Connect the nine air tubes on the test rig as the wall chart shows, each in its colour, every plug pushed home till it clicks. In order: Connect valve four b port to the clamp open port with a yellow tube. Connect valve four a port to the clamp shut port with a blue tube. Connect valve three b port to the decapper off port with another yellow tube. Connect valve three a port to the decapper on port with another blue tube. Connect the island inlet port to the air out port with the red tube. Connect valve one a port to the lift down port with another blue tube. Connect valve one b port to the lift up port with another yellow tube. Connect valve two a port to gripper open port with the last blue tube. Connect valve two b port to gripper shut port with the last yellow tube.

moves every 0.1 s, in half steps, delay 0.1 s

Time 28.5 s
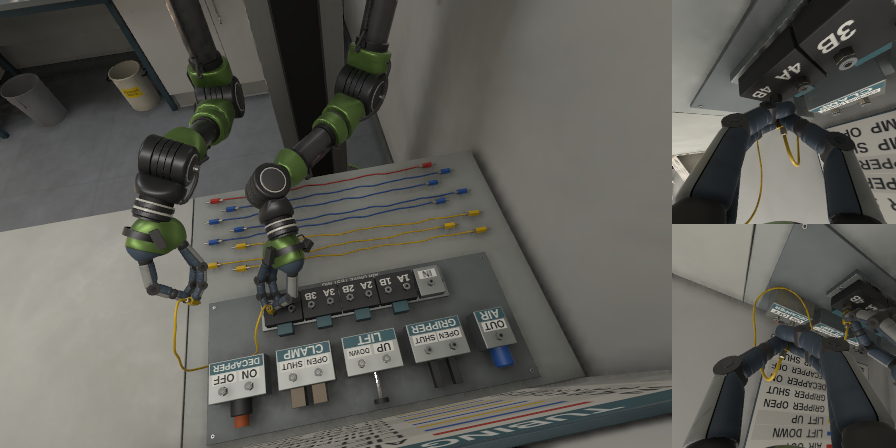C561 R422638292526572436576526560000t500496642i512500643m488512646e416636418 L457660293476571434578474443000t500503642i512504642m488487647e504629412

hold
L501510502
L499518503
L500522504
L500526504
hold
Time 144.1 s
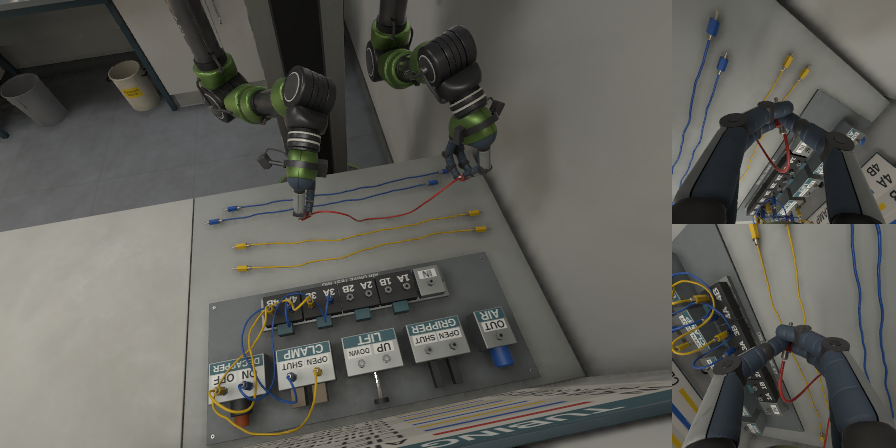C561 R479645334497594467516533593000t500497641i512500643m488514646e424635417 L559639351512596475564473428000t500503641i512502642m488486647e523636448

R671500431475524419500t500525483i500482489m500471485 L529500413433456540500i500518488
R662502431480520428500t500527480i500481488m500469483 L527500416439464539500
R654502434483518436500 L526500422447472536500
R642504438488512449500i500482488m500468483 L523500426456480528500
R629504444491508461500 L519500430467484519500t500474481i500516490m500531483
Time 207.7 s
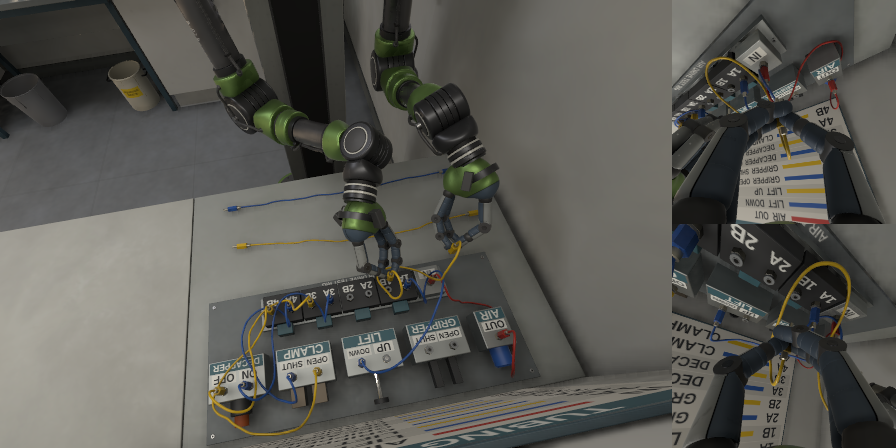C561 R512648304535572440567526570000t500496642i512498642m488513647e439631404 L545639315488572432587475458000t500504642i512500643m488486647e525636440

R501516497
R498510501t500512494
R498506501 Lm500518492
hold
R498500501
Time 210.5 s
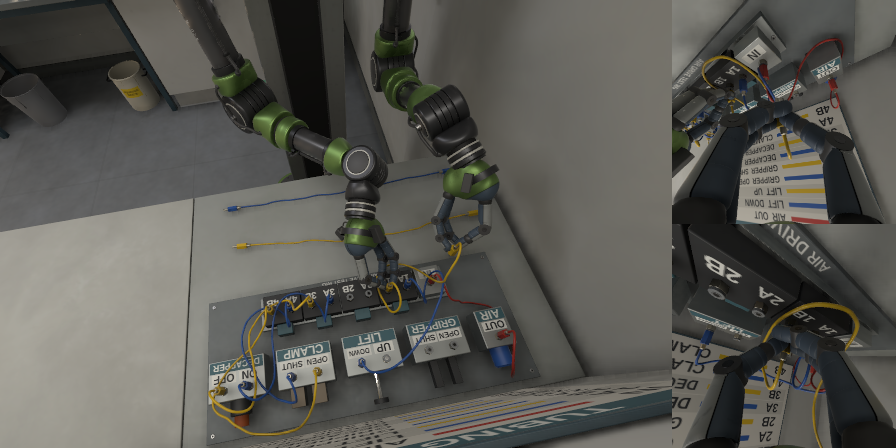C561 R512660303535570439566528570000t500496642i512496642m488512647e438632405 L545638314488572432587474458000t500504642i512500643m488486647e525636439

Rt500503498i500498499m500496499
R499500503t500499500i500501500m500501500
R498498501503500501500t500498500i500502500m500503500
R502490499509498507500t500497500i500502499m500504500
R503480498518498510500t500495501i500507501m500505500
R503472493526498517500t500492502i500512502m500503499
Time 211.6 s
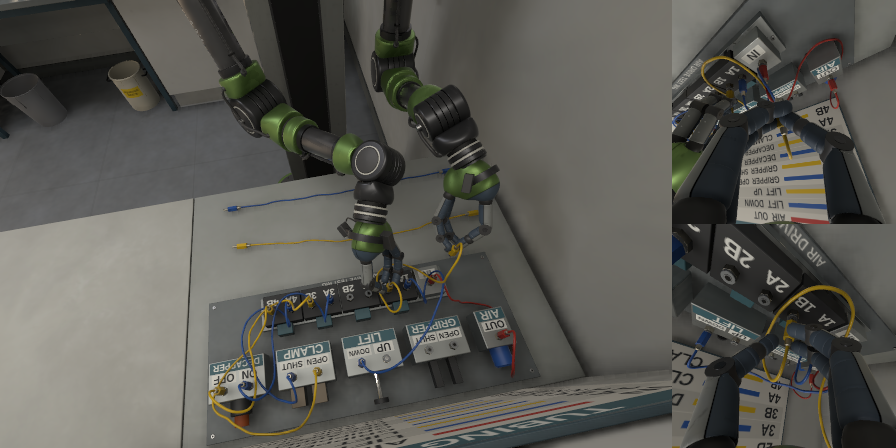C561 R513656302526586456561521576011t500486645i512512646m488515647e446627397 L545639314488572432587475458000t500504642i512500643m488487647e525636439

hold
Rt500503501i500497501m500495500
Ri500496501m500494500
Rt500504501i500495500m500494500
Rt500505500i500494499m500499499
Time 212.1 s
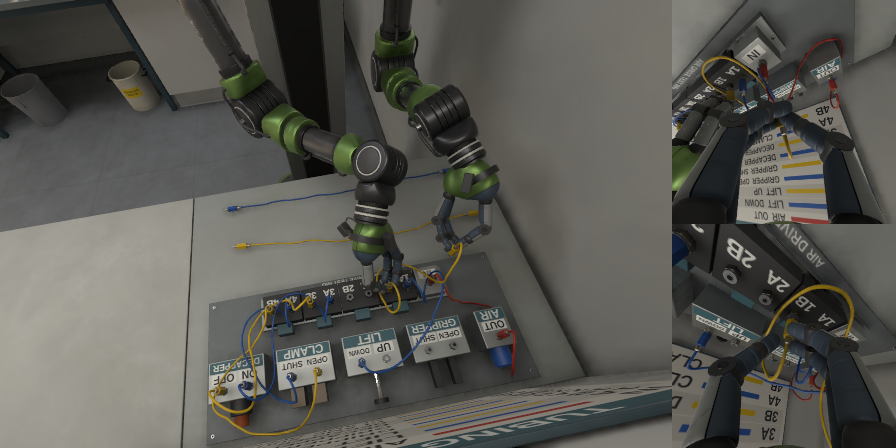C561 R513656302525587457561520577006t500488646i512511647m488512648e446627396 L545638314488572432587475458000t500504642i512500643m488487647e525636439

R498500501t500506500i500498499
R497506502t500504498i500496498m500495498
R496514500t500505497i500494498m500492498
R495524503t500505497i500493498m500491498
R495532503t500506497
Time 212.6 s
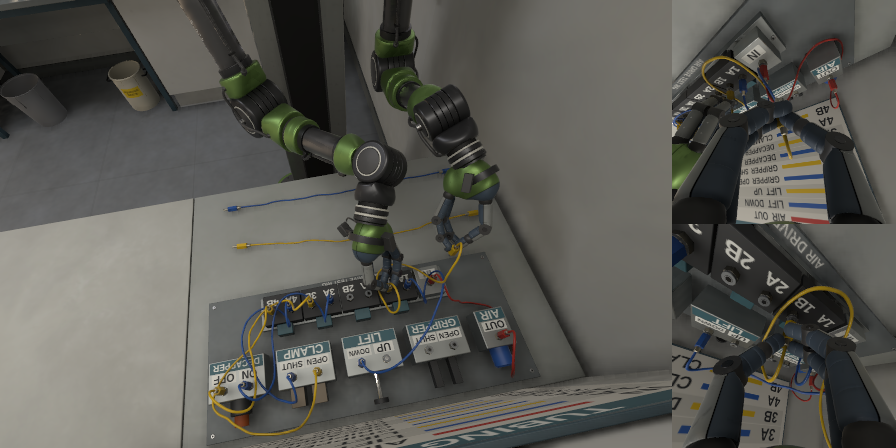C561 R513656302526586457561520577000t500492645i512508646m488510647e446627396 L545638315488572432587475458000t500504642i512500643m488487647e525636439

R494536501t500507497i500493498m500492498
R493538500t500509496m500492497
R490538499t500508497i500495498m500493498
R490540499t500505498i500498499m500496499
R492534498
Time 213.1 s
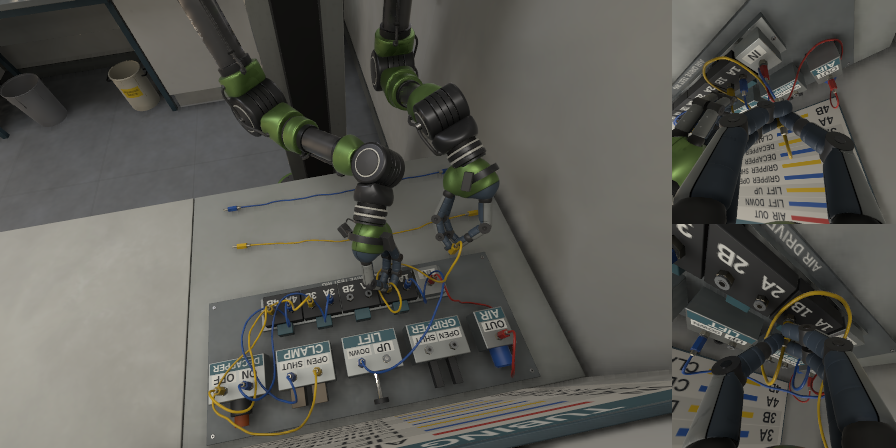C561 R513658303527585456561520576000t500491645i512506646m488508646e445627397 L545638315488572431587474458000t500504642i512500643m488487647e525636439

R492532498
R492522498
R492512495
R492510495
R493510497
R493510497
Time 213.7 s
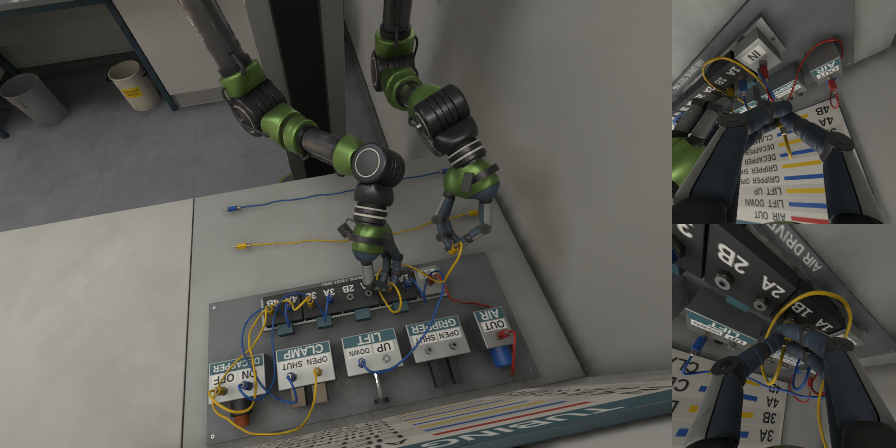C561 R513658302527586456561520577000t500491645i512506646m488509646e445627397 L545638315488572432587475458000t500504642i512500643m488487647e525636439

Ri500497499m500494499
Rt500505498i500496498
Rt500506498i500495498m500492498
R493508497t500503499i500497499m500496499
R493504497t500499500i500500501m500499500
R493500500t500498500i500502500m500501500
R490496503t500497500i500503500m500503500
R487480513t500496500i500504500m500504500
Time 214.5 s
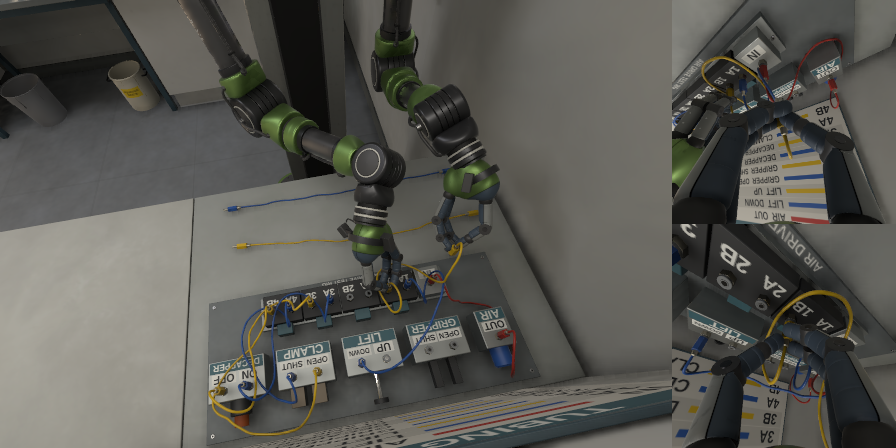C561 R513658302526586457561520577001t500491645i512508646m488511646e446627397 L545638315488572432587475458000t500504642i512500643m488487647e525636439

R482458525t500492500i500509500m500508500
R478426534t500492500m500507499 L497494502
R476400538499500503500t500494501i500507500m500504500 L498490501
R469390537502496508500 L500482493
R459394536508492516500 L504476479
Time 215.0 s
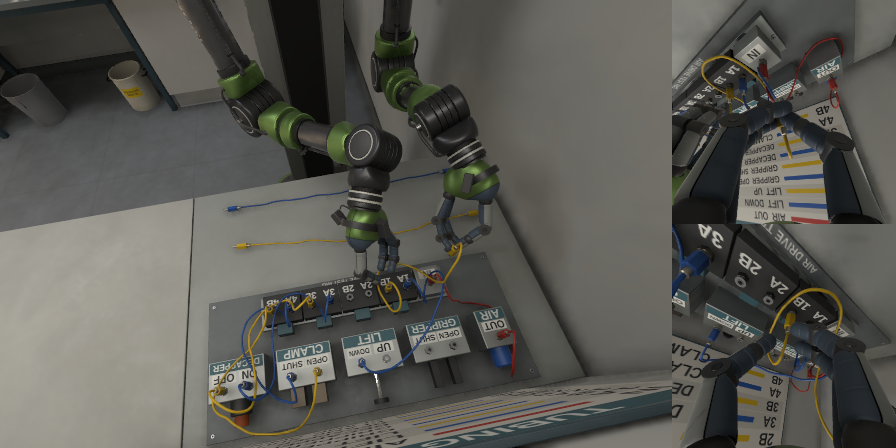C561 R509648306525586456561521576019t500482645i512516646m488519646e444628399 L545638314488572432587475458000t500504642i512500643m488487647e525636439

R440418540511484526500t500499500m500499500 L506472464t500489495m500519491
R419448548515478537500 L507470449502496503500
R396474560521472548500 L498472438506492506500
R377488571525466557500 L481478430510486508500
R362494578529460564500 L458486425512482509500
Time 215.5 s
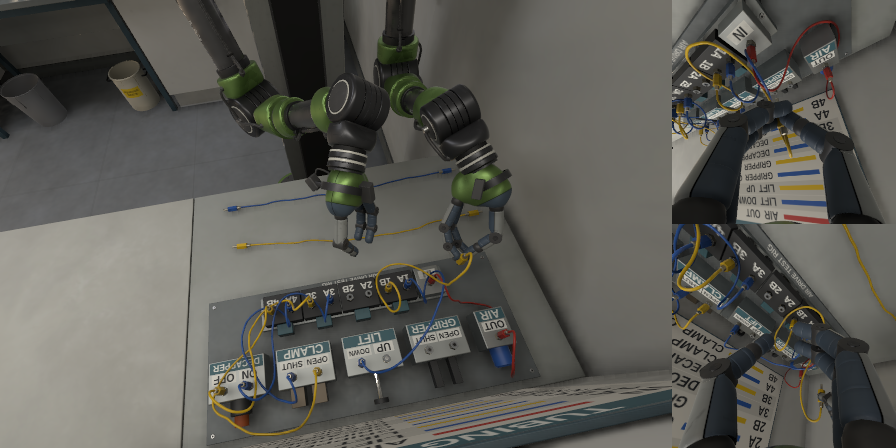C561 R497633315513593466548525584021t500481645i512518646m488519646e443629399 L546633307488573432588476459000t500504643i512500643m488487647e527635429

R349498586532454569500 L435492422514476508500
R343500592534450573500 L413494421513470506500
R336500596537448573500 L397496422511466503500
R334502597537446573500 L388496422507462500500
R336502596538446571500 L386496422502462496500
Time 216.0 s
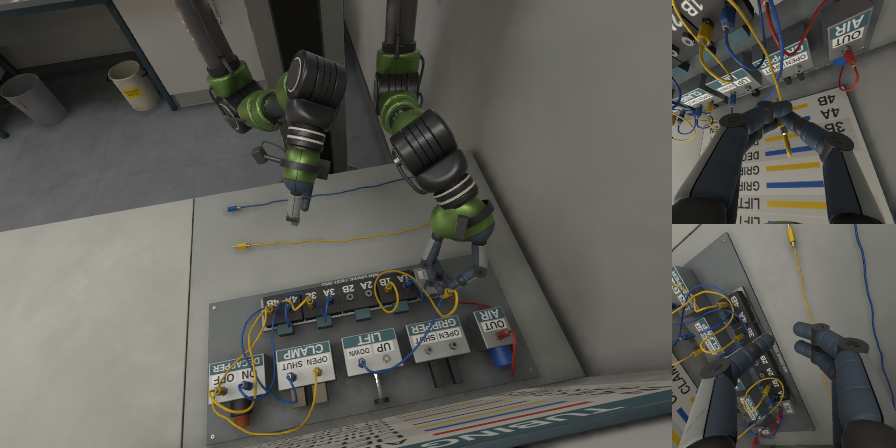C561 R464633335471595486504515599021t500480645i512518646m488519646e429634410 L532632289497578438596484475000t500504643i512500643m488487647e521628404

R344506593537446566500 L394496424496464493500
R354514587534450561500 L406498428491466489500
R368534579533454555500 L428504438488470488500
R384558571529458548500 L452512452487476487500
R407584558523466538500 L473528467488484488500
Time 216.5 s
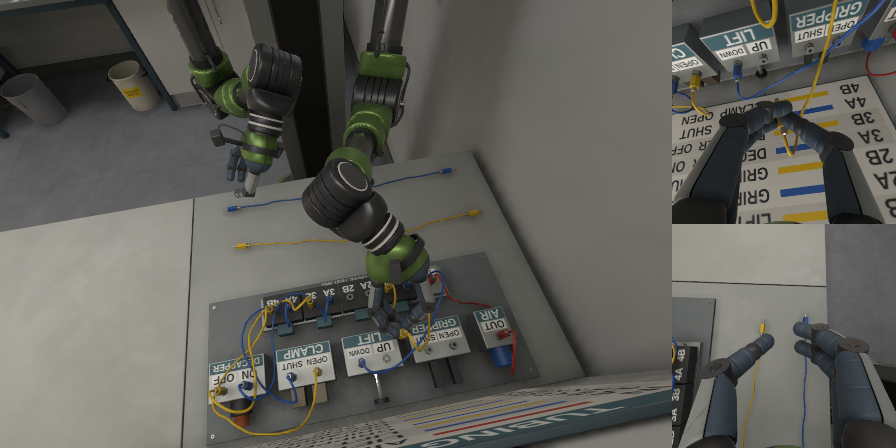C561 R433636352437577491468485594021t500480645i512518646m488519646e410636430 L513632274517576437598479500000t500504643i512500643m488487647e509618389

R430604546517474529500 L490548483491490493500
R454612532511482519500 L496562493495494496500
R476612519 L502568499
R489600509 L501562502
R498580504 L501548502
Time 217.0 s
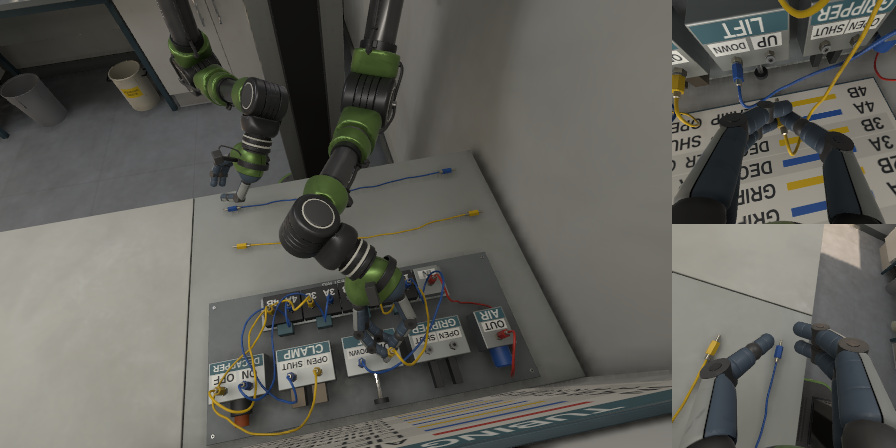C561 R421656359427567488458470586021t500480645i512518646m488519646e397632444 L511643271524572435596474507000t500504643i512500643m488487647e507617388

R499554503 L501532502
hold
hold
hold
hold
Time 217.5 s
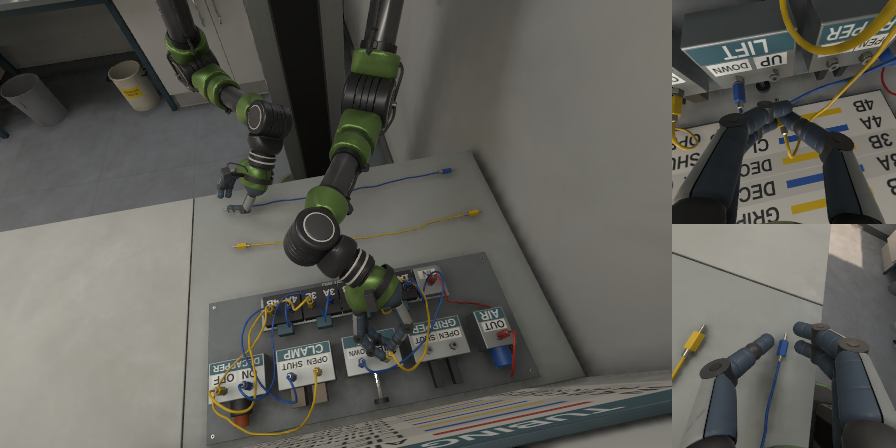C561 R420665360427567487458470585021t500480645i512518646m488519646e396631445 L511648271524572435596474507000t500504643i512500643m488487647e507617388

hold
hold
L502498503
R504498502
hold
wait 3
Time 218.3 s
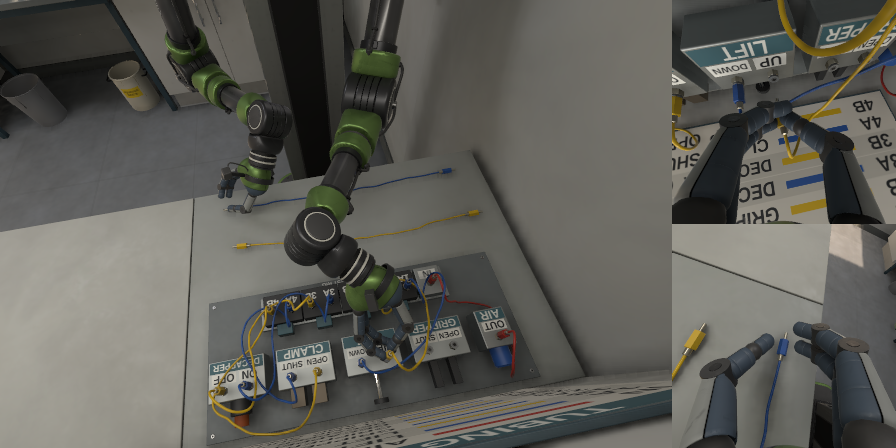C561 R421665360427567487458470585021t500480645i512518646m488519646e396631445 L511648271524572435596474507000t500504643i512500643m488487647e507617388

hold
L504512502498504497500
L504524502497506495500
L504530502497506495500
L502528503497504495500
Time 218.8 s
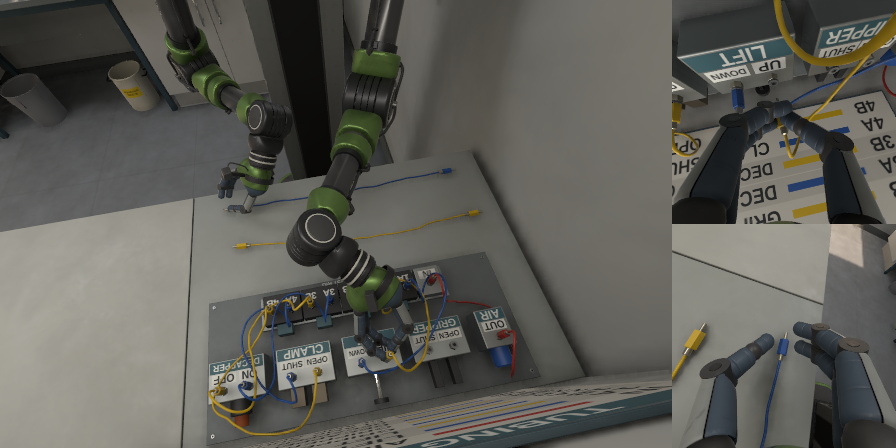C561 R421665360427567487458470585021t500480645i512518646m488519646e396631445 L511651271524571433596472505000t500504643i512500643m488487647e508618390

L501522502
L501518502499502498500
L501516502
L501516502
L502514503
